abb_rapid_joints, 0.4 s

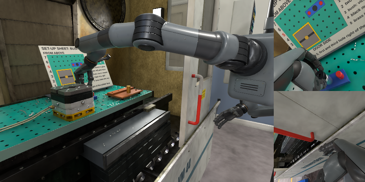R joints -46 26 -7 117 -88 68 -169, 214 -81 840, -37 92 -8, 78 27 -56, 96, tips 17 -13 122, 29 106 123, 6 107 125, -18 107 121. L joints 79 90 -89 63 -87 49 -155, 638 561 1029, 0 1 -100, -86 -51 0, 20, tips 17 -29 123, 25 -65 124, 6 -65 124, -14 -43 56. Torso joints 647. Base. Camera -203 789 1216, 81 -53 -25, -55 -83 -1
T_ROB_R: MoveAbsJ [-46.0,26.4,-7.1,117.2,-88.1,67.9,-169.0], vmax, fine, tool0;
T_ROB_R: g_MoveTo 96.0;
T_ROB_R: Set_thumb [16.9,-12.7,121.9];
T_ROB_R: Set_index [29.1,106.1,123.5];
T_ROB_R: Set_middle [5.6,107.1,124.6];
T_ROB_R: Set_ring [-18.0,106.9,121.0];
T_ROB_L: MoveAbsJ [79.3,89.8,-88.7,62.8,-86.8,49.5,-155.3], vmax, fine, tool0;
T_ROB_L: g_MoveTo 19.5;
T_ROB_L: Set_thumb [17.3,-28.9,123.3];
T_ROB_L: Set_index [25.2,-65.1,124.4];
T_ROB_L: Set_middle [5.6,-64.6,123.9];
T_ROB_L: Set_ring [-13.5,-42.5,56.1];
Set_torso [647.4];
Set_base [0.0,0.0,0.0];

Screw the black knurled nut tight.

T_ROB_R: MoveAbsJ [-45.9,26.4,-7.1,117.1,-88.1,68.0,-169.0], vmax, fine, tool0;
T_ROB_R: Set_thumb [16.8,-12.7,121.9];
T_ROB_R: Set_index [29.1,105.9,123.5];
T_ROB_R: Set_middle [5.6,107.0,124.6];
T_ROB_R: Set_ring [-18.0,106.8,121.1];
T_ROB_L: MoveAbsJ [87.3,83.5,-94.5,61.0,-102.2,64.2,-119.7], vmax, fine, tool0;
T_ROB_L: g_MoveTo 23.8;
T_ROB_L: Set_thumb [17.0,-26.5,123.5];
T_ROB_L: Set_index [25.2,-67.7,124.8];
T_ROB_L: Set_middle [5.6,-67.3,124.4];
T_ROB_L: Set_ring [-13.4,-42.6,56.0];
